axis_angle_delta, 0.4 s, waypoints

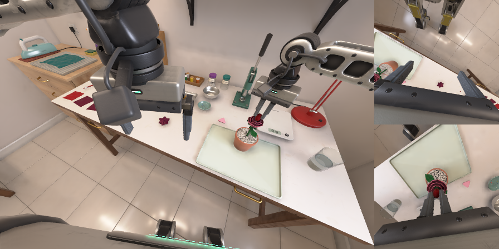R 472 -214 992, 0 0 -100, 56 83 0, 15. L 265 89 1111, 0 0 -100, 0 100 0, 110. Base. Camera 117 9 1306, 65 8 -75, 12 -99 0

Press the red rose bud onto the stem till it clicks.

right position: 0.0 0.0 -1.6; rotation: 0.65 -0.74 -0.16 0.1; gripper: 0.9
base: 0.0 0.0 0.0
